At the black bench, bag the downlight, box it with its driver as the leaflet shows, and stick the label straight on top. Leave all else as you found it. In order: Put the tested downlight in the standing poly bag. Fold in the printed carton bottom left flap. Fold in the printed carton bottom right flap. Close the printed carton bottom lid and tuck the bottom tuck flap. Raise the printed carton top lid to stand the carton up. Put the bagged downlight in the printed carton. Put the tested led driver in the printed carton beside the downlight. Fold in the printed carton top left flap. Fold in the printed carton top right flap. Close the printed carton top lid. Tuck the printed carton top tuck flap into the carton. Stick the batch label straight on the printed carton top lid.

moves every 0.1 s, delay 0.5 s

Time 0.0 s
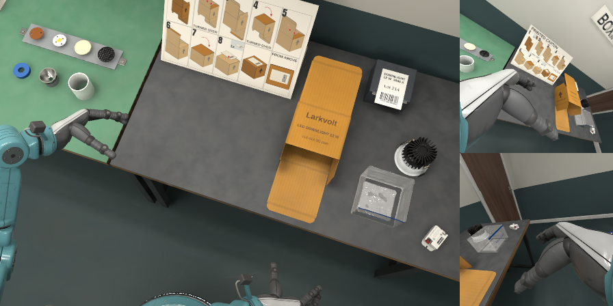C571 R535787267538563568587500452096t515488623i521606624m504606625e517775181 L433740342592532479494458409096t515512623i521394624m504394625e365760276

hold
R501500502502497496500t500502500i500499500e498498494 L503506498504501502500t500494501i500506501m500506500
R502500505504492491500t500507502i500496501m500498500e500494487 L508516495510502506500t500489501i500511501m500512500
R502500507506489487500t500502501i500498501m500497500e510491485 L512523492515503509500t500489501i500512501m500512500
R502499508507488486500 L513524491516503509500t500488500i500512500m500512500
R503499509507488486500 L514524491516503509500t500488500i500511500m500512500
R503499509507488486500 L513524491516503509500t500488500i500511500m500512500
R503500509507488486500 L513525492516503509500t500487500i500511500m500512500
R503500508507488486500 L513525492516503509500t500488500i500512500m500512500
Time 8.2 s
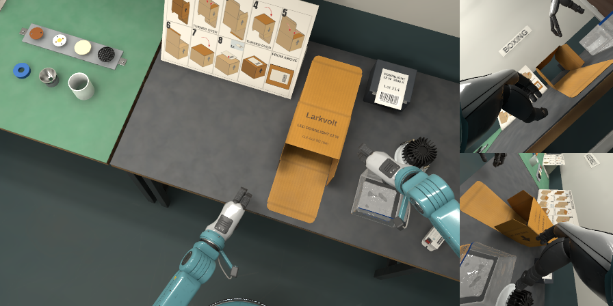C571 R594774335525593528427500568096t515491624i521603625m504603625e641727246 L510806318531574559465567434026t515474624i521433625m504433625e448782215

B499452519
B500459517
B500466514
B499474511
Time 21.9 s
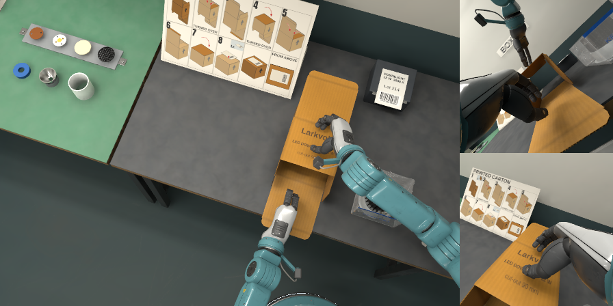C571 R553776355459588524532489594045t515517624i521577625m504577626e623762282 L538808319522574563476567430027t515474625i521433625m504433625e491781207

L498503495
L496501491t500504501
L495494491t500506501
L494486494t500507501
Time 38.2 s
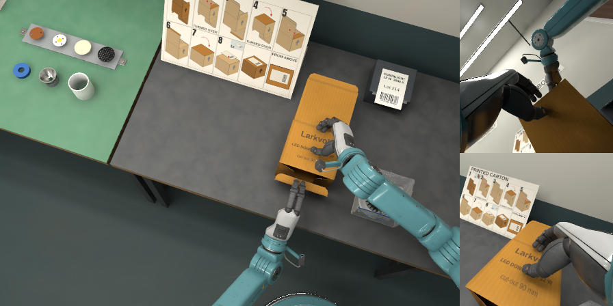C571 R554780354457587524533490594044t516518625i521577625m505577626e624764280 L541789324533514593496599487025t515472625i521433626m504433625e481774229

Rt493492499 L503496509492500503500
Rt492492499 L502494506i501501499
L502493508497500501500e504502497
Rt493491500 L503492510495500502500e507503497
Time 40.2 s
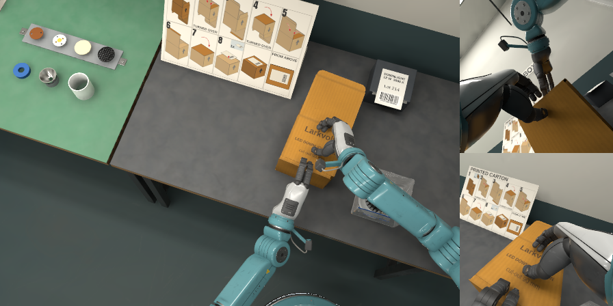C571 R553780355457587525533490594047t515515624i521577625m505577626e623764280 L544785335531540586487592463028t514475625i521432625m504432625e482775230

Lt499497499
Rt493493500 Lt498496499
hold
Ri500499500m500499500 Lt498497499
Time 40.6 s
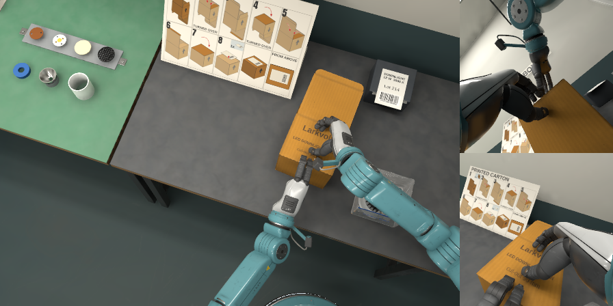C571 R552780355457587524533490594049t516514624i521577625m505577626e623764280 L544785337531540586486592463027t517474625i521432625m504432625e483774232

R501503498499500500500t498502500i500495500m500495500 L496497495501499500500t497503499i500494500m500494500
R504493497497502502500t499504500e503498503 L490493482500498500500t497510499i500489500m500489500
R508486496495504506500i500495500m500495500 L489492477498494500500t499518500i500484500m500484500
R511483496493506510500t501505500i500497500 L491494482497488500500t500520500i500482500m500483500
R514486496490508512500t500505500m500498500 L494497490495484500500t501518500i500484500m500484500e536515468
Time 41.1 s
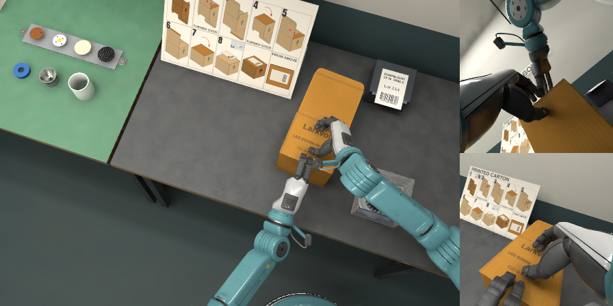C571 R552780355457587524533490594047t516515624i521577625m505577626e623764280 L544785338531540586486592462027t517474625i521432625m504432625e483774232

R515488496490508513500t500501500 L494499495494482500500e536510477
R514489497490508513500t501511498i500492499m500496499 L494499496493482500500e527505488
R514491498490508513500t500502500i500499500m499500500 L494499496493481500500e518502498
R515493500490508513500t501507499i500496499m500498499 L495499497492482500500e514501503
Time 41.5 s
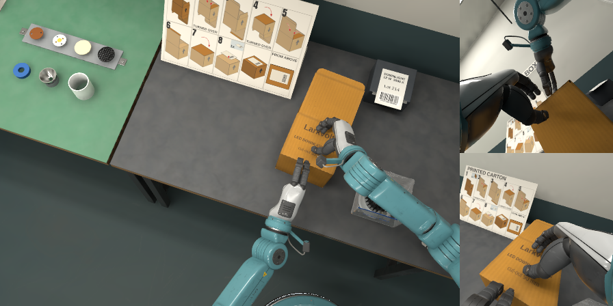C571 R554776353453586521537497593039t515518624i521572625m505572626e624764280 L541783331526542587489591460051t514485624i521420625m504420626e485778220

R516496502489508512500t500497500i500504500m500502500 L495499497492483500500e514501506
R516498504489509512500t500498500m500501500 L494499497491485501500e512500507
R517500506490509513500i500503501 L493499497489487501500e508499509
R517502508490508513500 L493498497488490500500e504498511
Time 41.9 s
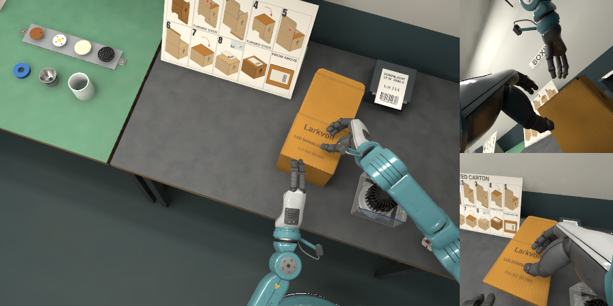C571 R560771352439578515546519587029t515525624i521568625m505569625e626764279 L537783329504550587501587450078t515500624i521407625m504407626e497781214

R518504509490508513500 L493499497486493500500e499498513
R518504509490508513500 L492498498485496500500e494497515
R517505509490508513500 L491499497484498500500e490496517
R517504509490508513500 L490499497483501500500e485494519
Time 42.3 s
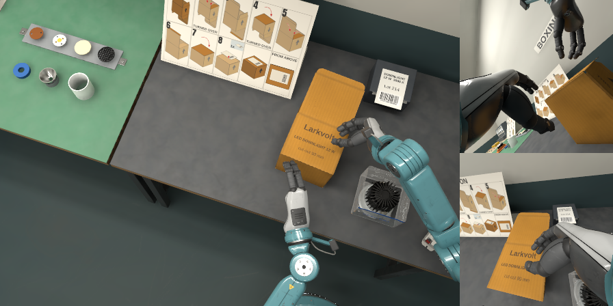C571 R566768353427567513551541576030t515524624i521570625m504570625e627765278 L534783327484560578513580441078t515500624i521407625m504407625e502781217

R517505509490509513500 L490499497482503500500e482493521
R516506510490509512500 L491498498483506499500e478491522
R514507510490508512500 L491498497485508499500e478490518
R513507510491508513500e503498501 L491499497487509499500e479491511
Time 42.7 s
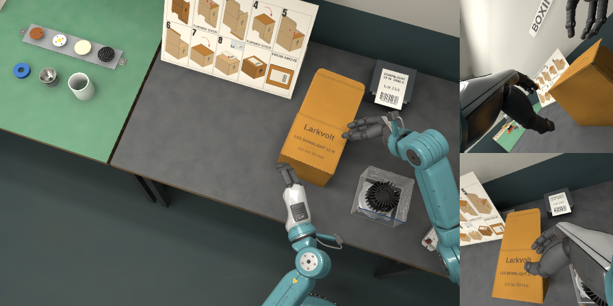C571 R573769356417554513549561563031t515524624i521570626m504570625e628766277 L530783325478575562519566428078t515500624i521407625m504407625e500780223

R512509510491508513500e508498501 L491500497489511499500e480493506
R511511510490508513500e507498502 L492499497492513498500
R510511511490509513500e502498503 L492499497494515498500
R508512511490509513500 L492499497496517498500
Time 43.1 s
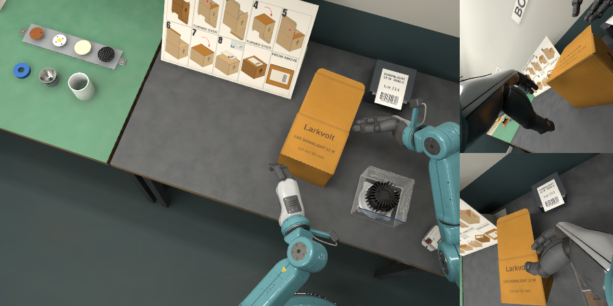C571 R580771360410540516542578546031t515524624i521570626m504570625e628766277 L527783324481588544514546413078t515500624i521407625m504407625e491776231

R507513511490508512500 L492500497498518497500
R505514512490508512500 L493500497499519496500
R504515512490508513500e502496505 L492500497500519497500
R505515512490509513500e505495505 L492501497500520497500
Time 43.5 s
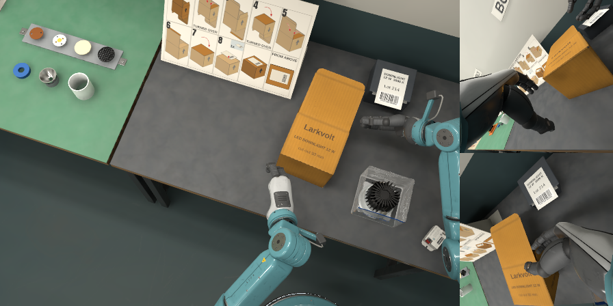C571 R584774364406526522532589532031t515524624i521570626m504570625e630765277 L524783322488593534502534406078t515500624i521407625m504407625e484774233

R506515511490509512500 L493501497500520497500
R504511508492506509500 L493500498499519497500
R501505504 L493500498499519497500
R500501501499501501500 L493500498500518497500
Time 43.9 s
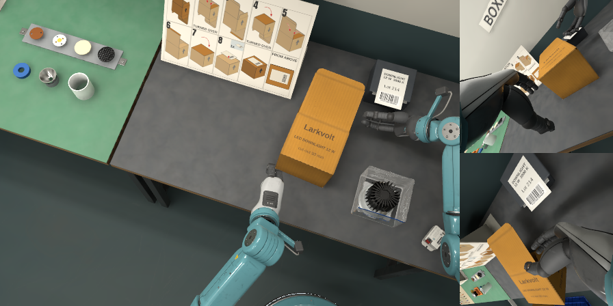C571 R587779370406510532515598513031t515524624i521570626m504570625e629764280 L521782320501595532475531408078t515500624i521407625m504407625e468768230

L494500497500515497500
L496500498499511497500
L497501499499508498500
L498501500500505499500
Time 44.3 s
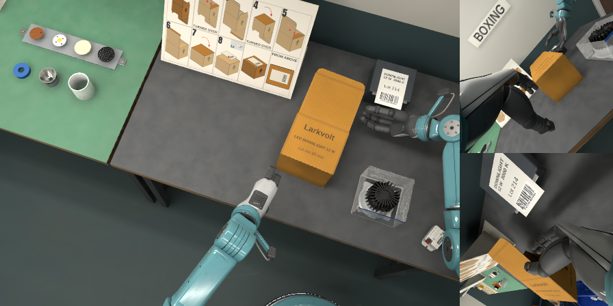C571 R589784375408500540500600500031t515524624i521570626m504570625e629762282 L518782319513595529451532419078t515500624i521407625m504407625e456759229

L499500499500503500500
hold
L500500500
hold
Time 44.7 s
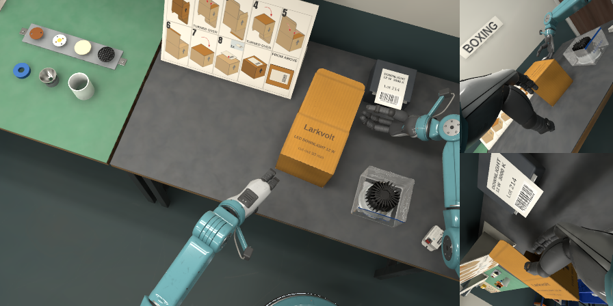C571 R589784375409500541500600500031t515524624i521570626m504570625e629762282 L516782318522594526437534430078t515500624i521407625m504407625e450753230

hold
hold
hold
hold
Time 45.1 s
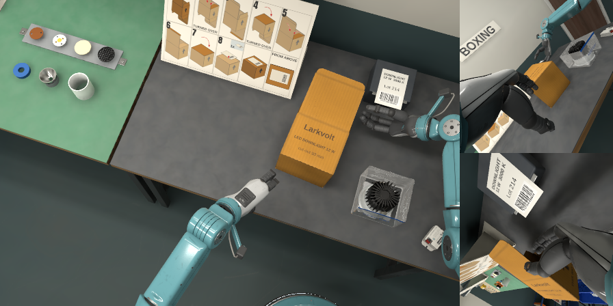C571 R589784375409500541500600500031t515524624i521570626m504570625e629762282 L516782318523594525435534432078t515500624i521407625m504407625e450753230

L500500499
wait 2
R499500501i500499499
R491500505t500504500i500494499m500495500
R482500510i500495500
R477500512 L500500500
R477501511t500503500i500497500m500495500
R477500510t500503500i500495500m500495500
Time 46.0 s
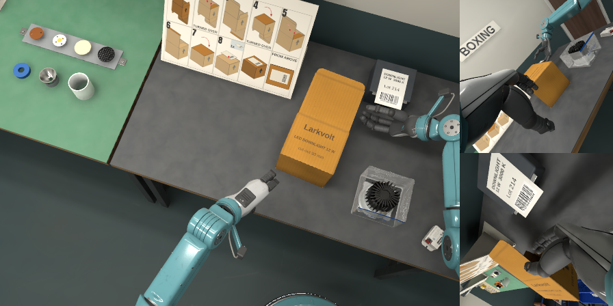C571 R589784375409500541500600500031t515524624i521570625m504570625e629762282 L516782318523594525435534432078t515500624i521407625m504407625e450753230

R479500509i500495500
R487500506t500503500i500496500m500495500
R496500502t500503500i500495500m500495500
Rt500503500i500495500m500495500
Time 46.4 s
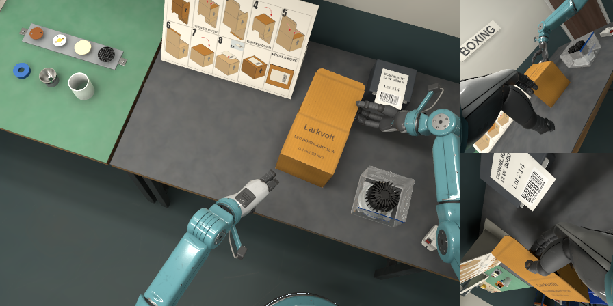C571 R580785379409500541500600500022t515528624i521565625m504565625e624758286 L516782318523594525435534432078t515500624i521407625m504407625e450753230

Rt499503500i500495500m500495500
Rt499503500i500495500m500495500
Rt500504500i500495500m500495500
Rt500504500i500495500m500496500
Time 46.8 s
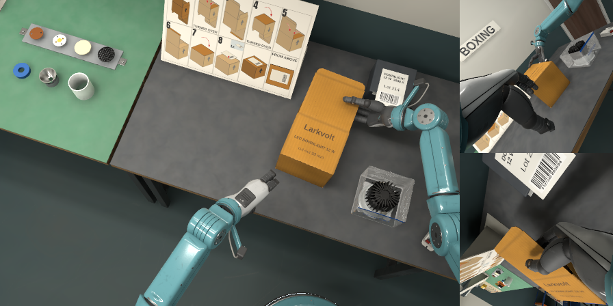C571 R575784382409500541500600500013t516531624i521559625m504559625e621755289 L516782318523594525435534432078t515500624i521407625m504407625e450753230

Rt500504501
Rt500504501
R499497499502500499500t500505499i500495498m500498499 L499499499500501500500
R497484492507500497500t502516494i499488495m500494497e505515487 L495493495499503500500
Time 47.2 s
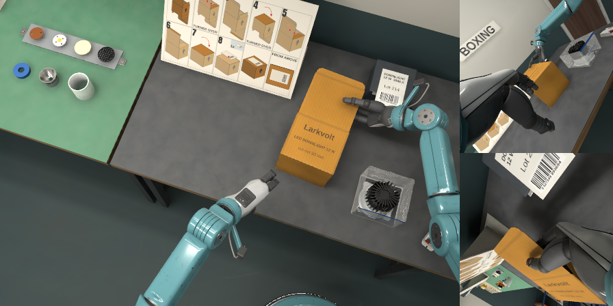C571 R575784382409500541500600500005t515534624i521554626m504554625e621755289 L516782318523594525435534432078t515500624i521407625m504407625e450753230

R493470484513500494500t503525487i498481491m501490494e515523478 L491486490499506501500
R490464479516500493500t503527486i498481490m501490494e520522477 L488482487499507502500
R489464478517499493500t503528486i497480490m501488494e515517480 L488483487498507502500
R490467480517499493500m500489495e508513483 L492489492498505501500
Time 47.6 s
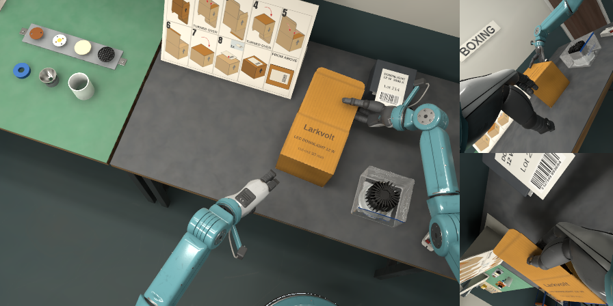C571 R575784382409500541501600501000t515537625i521551626m504552626e621756288 L516782318523594525434534433078t515500624i521407625m504407625e450753230

R491470484517499493500t504528487i498481491
R492475487518499493500
R493479489518500493500
R493483489517500493500
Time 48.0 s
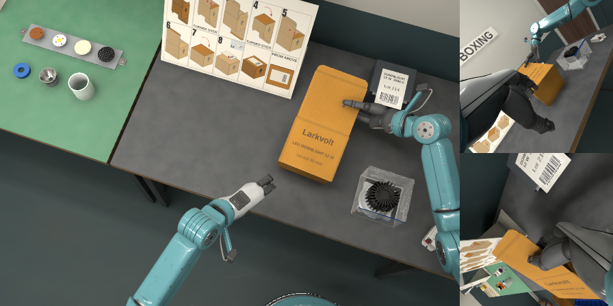C571 R571771374409501541511597522000t515539624i521548625m505550625e627764279 L511776313523595521428531438078t515500624i521407625m504407625e445747229

R493485490517499493500
R493488491517499493500
R494491491517499493500
R493493489518499493500
